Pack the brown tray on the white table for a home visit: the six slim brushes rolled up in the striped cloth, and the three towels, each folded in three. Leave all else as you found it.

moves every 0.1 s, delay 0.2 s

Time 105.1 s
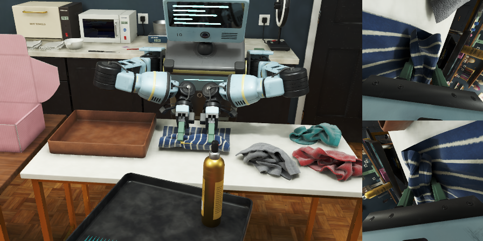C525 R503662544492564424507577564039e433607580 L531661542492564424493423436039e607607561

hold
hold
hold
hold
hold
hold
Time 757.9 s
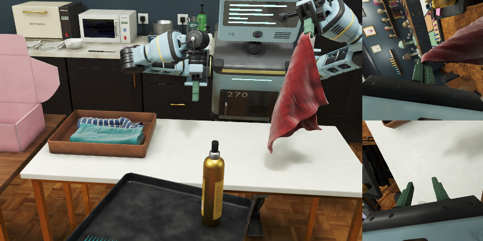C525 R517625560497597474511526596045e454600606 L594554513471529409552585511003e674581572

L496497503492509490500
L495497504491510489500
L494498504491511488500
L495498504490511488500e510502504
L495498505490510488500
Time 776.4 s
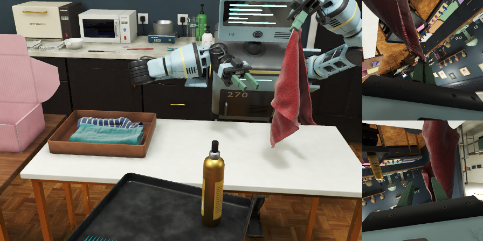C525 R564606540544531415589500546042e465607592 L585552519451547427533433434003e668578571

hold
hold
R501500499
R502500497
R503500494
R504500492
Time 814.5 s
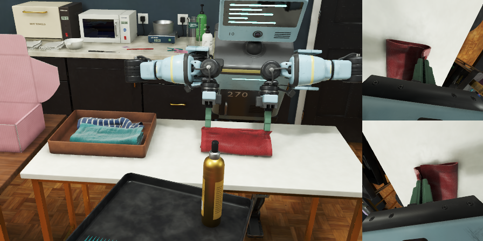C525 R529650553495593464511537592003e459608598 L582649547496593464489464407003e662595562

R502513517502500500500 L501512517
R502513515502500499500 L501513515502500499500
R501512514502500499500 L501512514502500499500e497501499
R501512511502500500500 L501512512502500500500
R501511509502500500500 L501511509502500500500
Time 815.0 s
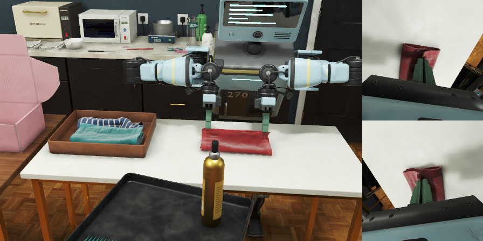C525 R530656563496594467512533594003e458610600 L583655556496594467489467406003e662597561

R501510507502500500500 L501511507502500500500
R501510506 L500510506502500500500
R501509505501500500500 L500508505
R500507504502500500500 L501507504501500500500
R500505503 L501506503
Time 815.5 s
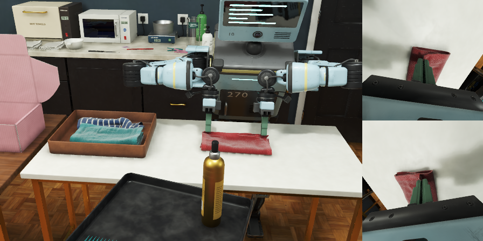C525 R530662567496595469511531594003e457612600 L584661560496595470489470405003e661599560

R500504502 L500504502501500500500
hold
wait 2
R500500500 L500500500
R500501501501500500500 L500502501501500500500
R500503502502500499500 L501503502502500499500
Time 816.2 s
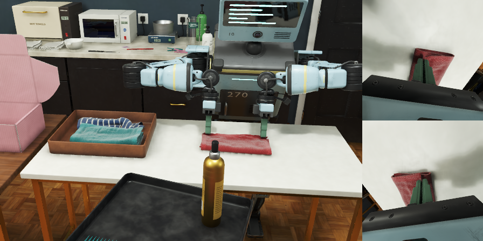C525 R531664568496596471511529595003e457614600 L584663562496596471489471405003e661601560

R501504503503500499510 L501504502503500499510
R501503504505500499500 L500503504505500500500
R501502504507500499516 L500502505507500500519
R500501504508500499500 L501501505508500499500
R500501505507500500505 L501501505507500499505
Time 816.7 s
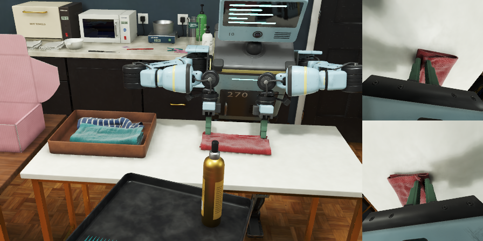C525 R531665570498597477512523597020e457614600 L584664563497597477489477403020e661602560

R501500505506500500500 L501500505506500499500
R501500505505500499505 L500500504505500500505
R500498505504500499500 L500498504504500500500
R500497505503500500506 L500497505503500500505
R501495505 L501495505
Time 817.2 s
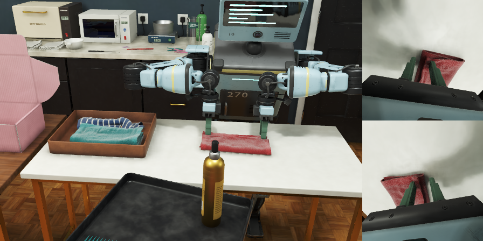C525 R531665572499599488512512599033e457615599 L584664566498599488489488401033e661604559

R501494504501500500505 L501494505501500500506
R501493503 L499493504
R502493502501500500506 L498493503501500499506
R503493501 L497493501e497491501
R504493499500500500506 L496493500500500500505e496492501
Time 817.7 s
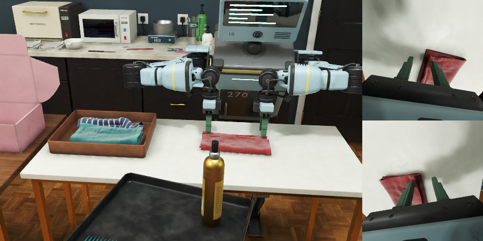C525 R532662574499600491512509599050e458613599 L584661568499600491489491401050e662603560

R505493498 L495493499
R505493498 L495493499
R504495499 L496495500
R502496499 L497496500
hold
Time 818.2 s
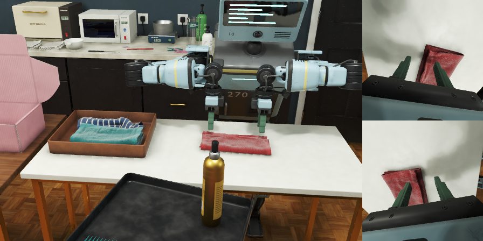C525 R534658574499600491512509599056e460611597 L582657568499600491489491401055e659600560

R500500500500500500503 L500499499500500500503
hold
L500500500
R500500500
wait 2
R501501499 L499502499
R503503497 L497504497
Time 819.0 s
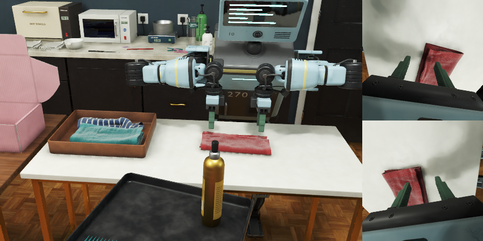C525 R534658574499600491512509599059e460611596 L582657568499600491488491401058e658600560

R504506495 L496506496
R505507493 L495507495
R506507493e504500495 L495508494
R506508494 L495508494
R505508495 L496508496
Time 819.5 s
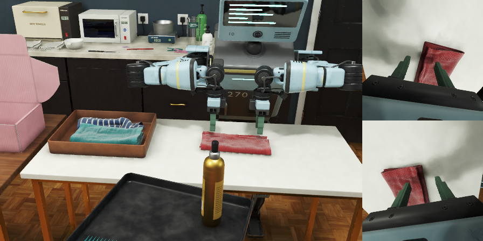C525 R536660572499600491512509599059e462612595 L580659566499600491489491401058e657601559

R503508496499500500500 L497508497499500500500
R501509498 L498509498498500500500
R501510499498500500500 L499509499
R500510500498500500500 L500510500498500501500
R500509500498500500500 L500510500
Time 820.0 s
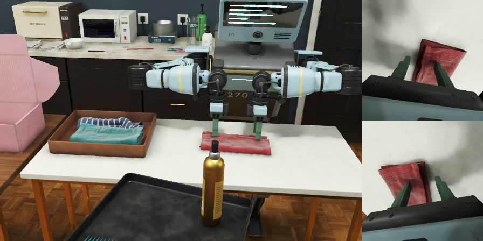C525 R538664569499600490512510599059e464613593 L578663564499599490488490401058e655604558

R500507500 L500508500498500500500
R500506500499500500494 L500505500499500500494
R499504498499500500500 L500503498499500500500
R499502496499500500500 L500502496499500500494
R499501495499500501494 L500501495498500500500
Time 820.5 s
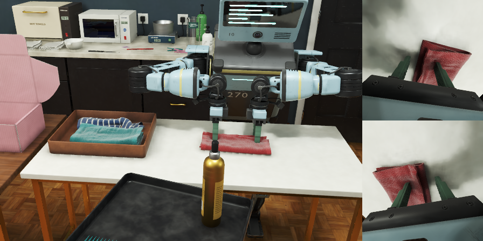C525 R538669569499599487512513598057e463616593 L578668564498599487489487402053e655606558

R500501495499500501500 L500501495499500500494e499495501
R500501496501500500494 L500501495501500500500e500496501
R499500496504500499500 L500500496504500500494e501501500
R499500496508500499494 L500500496509500499500e500506499
R499499496512500499500 L500500496513500498494
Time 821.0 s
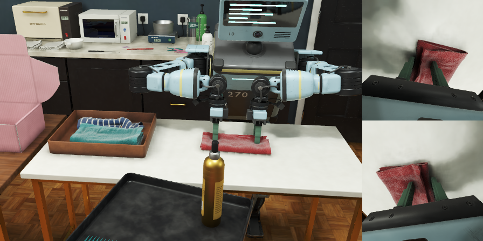C525 R538669567498599486512515598041e464615592 L578668562498599485488485402040e655605558

R500498496515500498494 L500499496515500498500
R500499496516500498500 L500499497516500498494
R500499496517500498494 L500499496517500498500
R499498496517500498500 L500499496517500498494
R499499496516500498494 L500500496516500499500
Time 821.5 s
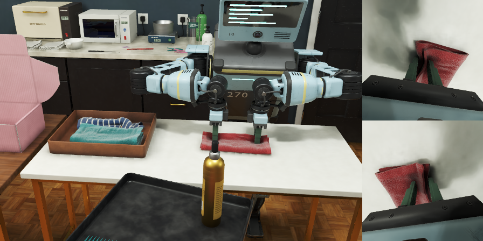C525 R538668565501600507512493599029e466617591 L577667560501600507488508401023e654609558

R499499496514500498500e509501493 L500500497514500499494
R500500497511500499494 L500500497511500499500
R500500497508500500500 L500501498508500499497
R499500498505500500497 L500501498505500499500
L500501499502500499497
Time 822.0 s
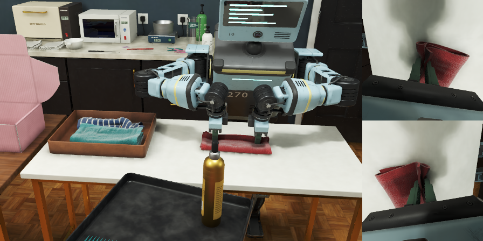C525 R537667563504594533511467594012e470618587 L577665558503594533489534406011e651614557

R500501500501500500497
R500501500500500500500
hold
L500501500500500500497
L500501500500500500504
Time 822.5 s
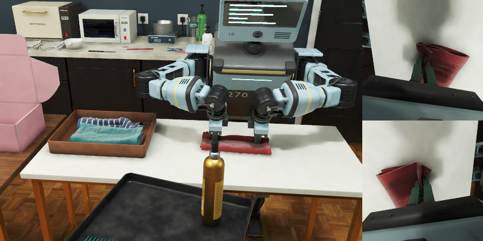C525 R537666563504593537511463592007e471618586 L577665558504593537489538408007e650615557

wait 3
R500499500499499500500 L500500500498499500500
R500496500497498500500 L500497500497498499500
R500492500496497499500 L500493500496498499500
R500489500496497499500 L500489500496497499500
R500486497495497499500 L500485498496497500500e504485502
R500483493495496499500 L500482496495497500500
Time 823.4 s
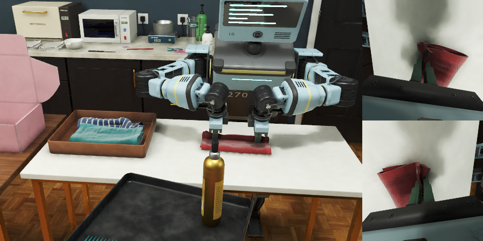C525 R537665563504594534509466594007e471617587 L577664558504594534491534406007e650613557

R500479490494496499500 L500479494494496499500
R500477486493495499500 L501477492493495498500
R500476483492495499500 L501475490492495498500
R500474480492495499500 L500475488492494499500
R500473478491494499500e506484498 L500473486491494499500
